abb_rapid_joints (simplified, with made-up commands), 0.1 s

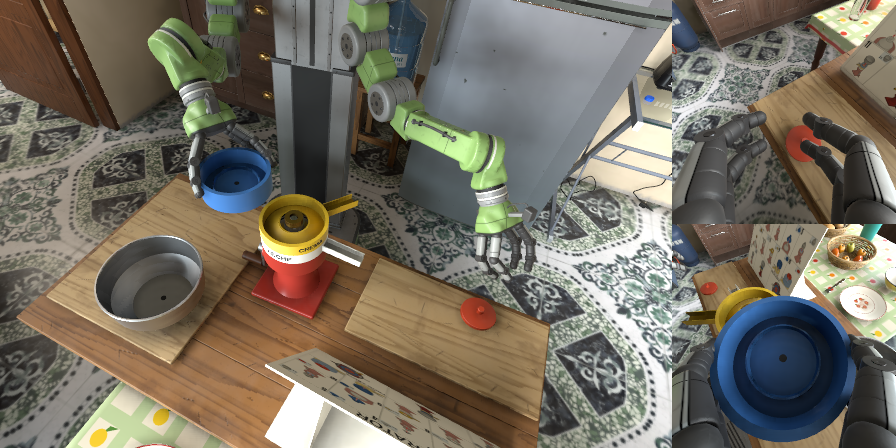R joints -15 -19 82 63 57 -105 95, 565 35 289, 46 54 -71, 76 -65 0, 126, tips 19 -76 145, 18 73 146, -18 71 147, -18 -74 146. L joints 44 -11 61 55 20 -72 110, 517 615 150, 51 49 -71, 69 -72 0, 40, tips 18 28 147, 18 -28 147, -18 -28 146, -18 28 146. Torso joints 736. Base. Camera 1056 337 807, -64 -12 -76, -25 97 5
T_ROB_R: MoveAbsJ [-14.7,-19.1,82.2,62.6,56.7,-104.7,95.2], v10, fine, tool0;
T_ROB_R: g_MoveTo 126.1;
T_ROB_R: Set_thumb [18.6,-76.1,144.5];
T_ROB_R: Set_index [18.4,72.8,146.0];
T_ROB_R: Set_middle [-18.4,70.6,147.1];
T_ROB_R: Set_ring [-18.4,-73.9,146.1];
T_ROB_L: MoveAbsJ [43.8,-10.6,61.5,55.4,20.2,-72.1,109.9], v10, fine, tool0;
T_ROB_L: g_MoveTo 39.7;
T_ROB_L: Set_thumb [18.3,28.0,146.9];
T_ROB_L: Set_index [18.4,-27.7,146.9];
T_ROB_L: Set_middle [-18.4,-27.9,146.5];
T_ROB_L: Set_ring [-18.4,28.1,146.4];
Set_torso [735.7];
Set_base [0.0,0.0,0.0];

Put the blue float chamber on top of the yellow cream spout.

T_ROB_R: MoveAbsJ [-15.7,-19.0,82.3,62.5,56.1,-104.5,95.7], v80, fine, tool0;
T_ROB_R: g_MoveTo 117.4;
T_ROB_R: Set_thumb [18.5,-61.1,149.6];
T_ROB_R: Set_index [18.4,50.4,152.0];
T_ROB_R: Set_middle [-18.4,42.5,152.1];
T_ROB_R: Set_ring [-18.4,-43.4,152.7];
T_ROB_L: MoveAbsJ [43.7,-10.7,61.5,55.5,20.2,-72.1,109.9], v10, fine, tool0;
T_ROB_L: g_MoveTo 39.8;
T_ROB_L: Set_index [18.4,-27.5,146.8];
T_ROB_L: Set_middle [-18.4,-28.5,146.4];
T_ROB_L: Set_ring [-18.4,28.1,146.3];
